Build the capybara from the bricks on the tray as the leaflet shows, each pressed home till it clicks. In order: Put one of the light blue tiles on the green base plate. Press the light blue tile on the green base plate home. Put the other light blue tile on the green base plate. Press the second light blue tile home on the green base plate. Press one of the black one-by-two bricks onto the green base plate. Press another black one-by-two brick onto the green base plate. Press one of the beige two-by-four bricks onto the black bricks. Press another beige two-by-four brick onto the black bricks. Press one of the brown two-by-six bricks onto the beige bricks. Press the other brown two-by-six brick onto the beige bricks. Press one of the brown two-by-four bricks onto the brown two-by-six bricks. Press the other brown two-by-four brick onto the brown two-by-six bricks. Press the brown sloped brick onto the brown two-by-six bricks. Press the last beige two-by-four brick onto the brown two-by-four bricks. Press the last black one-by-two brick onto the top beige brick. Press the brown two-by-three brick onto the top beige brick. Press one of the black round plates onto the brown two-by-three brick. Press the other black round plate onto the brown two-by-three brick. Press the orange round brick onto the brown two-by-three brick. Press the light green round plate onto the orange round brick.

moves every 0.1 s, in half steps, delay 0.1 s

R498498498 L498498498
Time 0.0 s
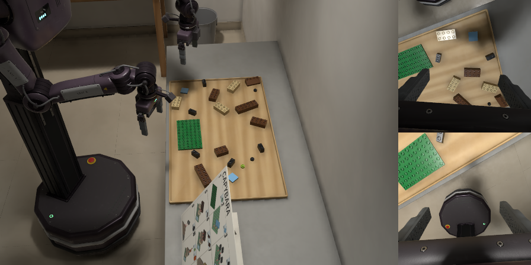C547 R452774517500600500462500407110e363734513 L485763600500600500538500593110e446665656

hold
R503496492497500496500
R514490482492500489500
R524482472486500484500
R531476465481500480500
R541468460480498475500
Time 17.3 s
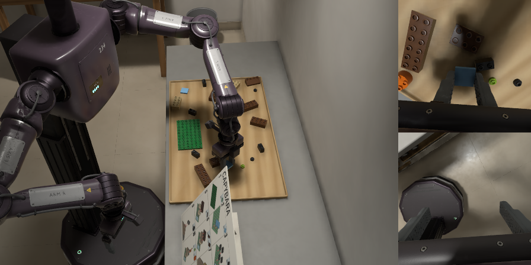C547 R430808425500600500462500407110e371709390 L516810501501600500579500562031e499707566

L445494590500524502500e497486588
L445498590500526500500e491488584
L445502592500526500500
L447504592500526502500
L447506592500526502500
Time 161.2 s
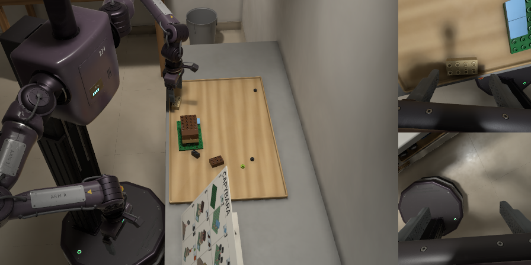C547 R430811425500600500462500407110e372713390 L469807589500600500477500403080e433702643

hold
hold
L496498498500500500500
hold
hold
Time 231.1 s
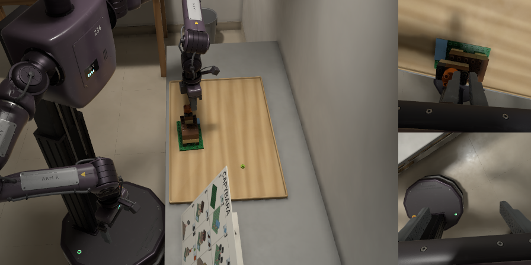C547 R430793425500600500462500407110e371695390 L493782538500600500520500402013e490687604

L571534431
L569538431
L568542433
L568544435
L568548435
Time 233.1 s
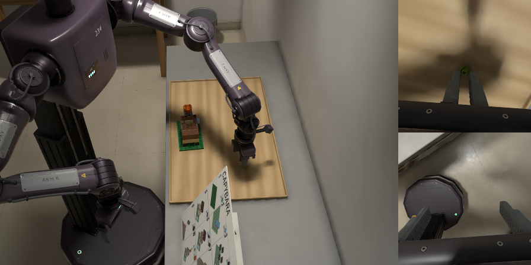C547 R430793424500600500462500407110e371695390 L534815501500600500520500402013e494706550

L496514502
L498512502
L500508504
L498504504
hold
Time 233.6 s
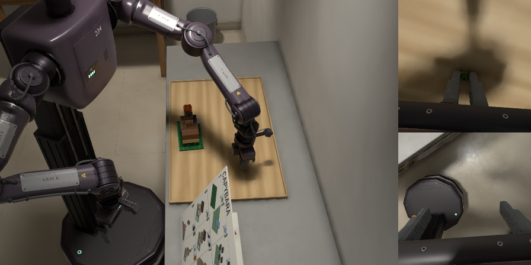C547 R430793424500600500462500407110e371695390 L534819501500600500520500402013e492708549

L496500504500500500487
hold
hold
hold
hold
hold
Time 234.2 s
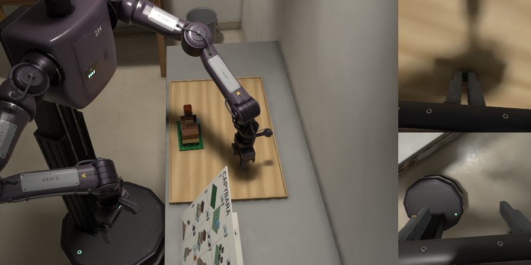C547 R430793424500600500462500407110e371695390 L534819501500600500520500402008e493708549

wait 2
L488484512
L477466523
L463446535
L446438550
L438434558498502500500
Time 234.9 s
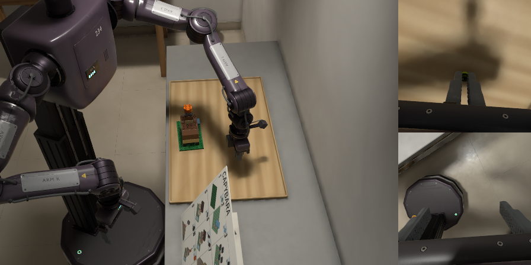C547 R430793425500600500462500407110e371695390 L526809509500600500520500402008e497701566

L434436561500506500500
L432440561500506502500e497462580
L432442563500504502500
L432444565500504502500
L430446565500504502500
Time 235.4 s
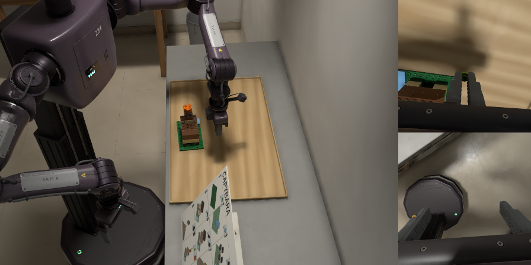C547 R430793425500600500462500407110e371695390 L508792525500600499516499401008e495691592

L430448565502506500500
L428452565502506500500
L434458561500504502500
L440466554500504502500
L454482542
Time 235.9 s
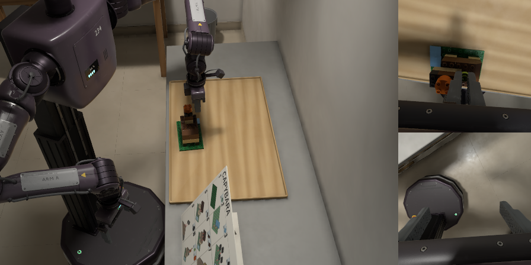C547 R430793425500600500462500407110e371695390 L489779542500600499511499401008e486686612

L469498527500502500500e483496521
L485504515e494492504
Le500496498
hold
hold
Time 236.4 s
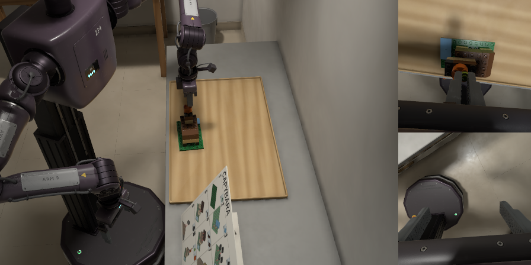C547 R430793425500600500462500407110e371695390 L485779546500600500510500401008e483685615

L498506502500500500500
L498514502
L498516500
L498512502
L498506502
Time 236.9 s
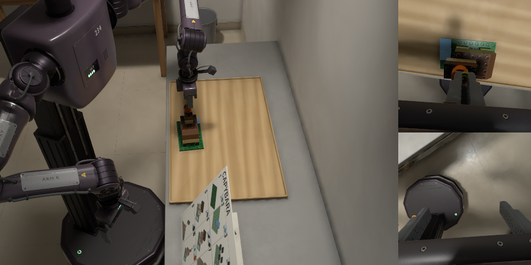C547 R430793425500600500462500407110e371695390 L485782546500600500510500401008e484686614

L498502502
L496502502
L496502500
L496502498
L498502498
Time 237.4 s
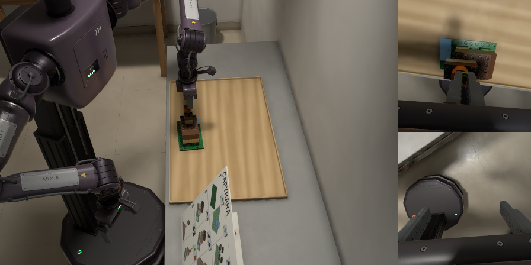C547 R430793425500600500462500407110e371695390 L485783546501600500510500401008e484687614

L500502500
L500500502
L500500502500500500500
L498500502
L498502502
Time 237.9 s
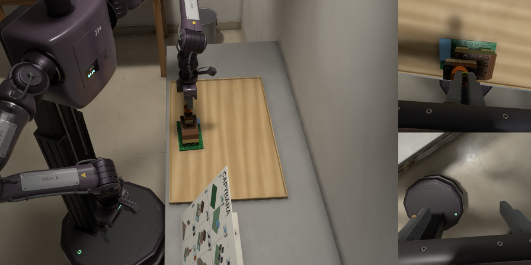C547 R430793425500600500462500407110e371695390 L485783546500600500510500401008e484687614

L498506502
L498508502
L498508502
L498506502
hold
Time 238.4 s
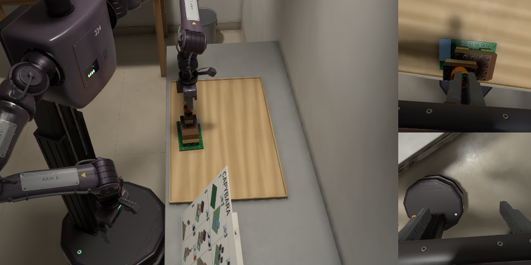C547 R430793425500600500462500407110e371695390 L485784546500600500510500401008e484687614

L498502502
L498500502
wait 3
L498498502500500500510
L498498502500500500508
hold
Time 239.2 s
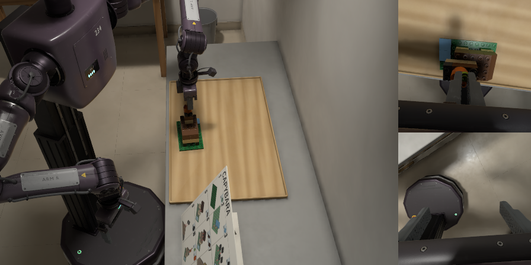C547 R430793425500600500462500407110e371695390 L485784546500600500510500401008e484687614

hold
hold
hold
L502492506500500500540
L509478516500500500540
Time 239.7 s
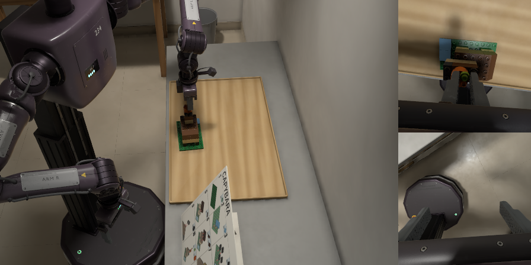C547 R430793425500600500462500407110e371695390 L485783546500600500510500401016e484687615

L515458529500500500540
L524438543500500500540
L526430549500500500540
L526434547500500500540
L521444539500500500540
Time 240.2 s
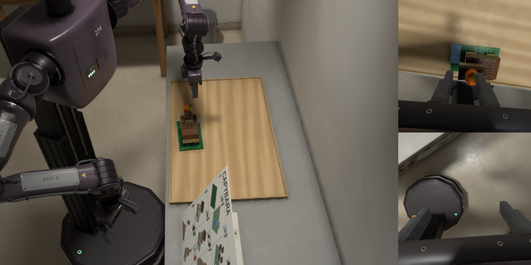C547 R430793425500600500462500407110e371695390 L491769556500600500510500401050e473682626

Re504502500 L515460527500500500540e481486515
L509476516500500500540e490484504
L504490508502500500540
hold
L496500500500500500500
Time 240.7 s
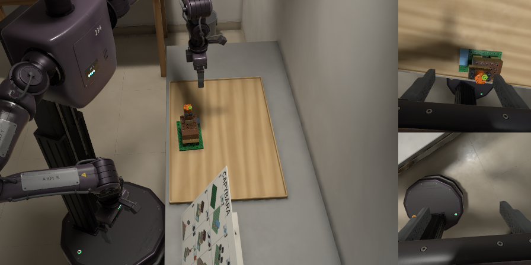C547 R430793425500600500462500407110e371695390 L495761561500600500510500401106e470679628

hold
hold
hold
hold
hold
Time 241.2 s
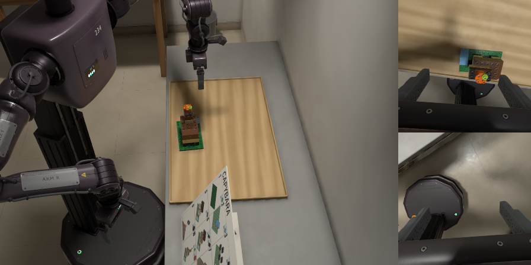C547 R430793425500600500462500407110e371695390 L495761561500600500510500401110e470679628

hold
hold
hold
hold
hold
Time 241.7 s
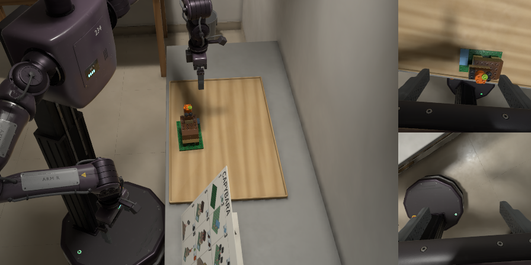C547 R430793425500600500462500407110e371695390 L495761561500600500510500401110e470679628

done
